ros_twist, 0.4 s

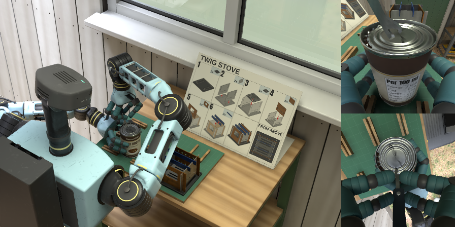R 419 62 157, -6 -9 -99, -95 31 3, 4, tips 19 -11 106, 19 9 105, -19 15 108, -19 -13 107. L 414 38 66, 7 -96 -26, -100 -7 0, 64, tips 19 40 131, 19 -40 131, -19 -41 132, -19 42 131. Base. Camera -690 -845 1415, 64 41 -65, 56 -83 2

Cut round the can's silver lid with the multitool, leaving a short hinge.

right_twist: {linear: {x: -0.011, y: 0.006, z: 0.028}, angular: {x: -0.01, y: 0.00, z: 0.47}}
right_gripper: {position: 0.004}
right_thumb: {thumb_x: 0.000, thumb_y: 0.000, thumb_z: 0.000}
right_index: {index_x: 0.000, index_y: 0.000, index_z: 0.000}
right_middle: {middle_x: 0.000, middle_y: 0.000, middle_z: 0.000}
right_ring: {ring_x: 0.000, ring_y: 0.000, ring_z: 0.000}
left_twist: {linear: {x: 0.000, y: 0.000, z: 0.000}, angular: {x: 0.00, y: 0.00, z: 0.00}}
left_gripper: {position: 0.049}
left_thumb: {thumb_x: 0.000, thumb_y: 0.000, thumb_z: 0.000}
left_index: {index_x: 0.000, index_y: 0.000, index_z: 0.000}
left_middle: {middle_x: 0.000, middle_y: 0.000, middle_z: 0.000}
left_ring: {ring_x: 0.000, ring_y: 0.000, ring_z: 0.000}
cmd_vel: {linear: {x: 0.000, y: 0.000}, angular: {z: 0.000}}
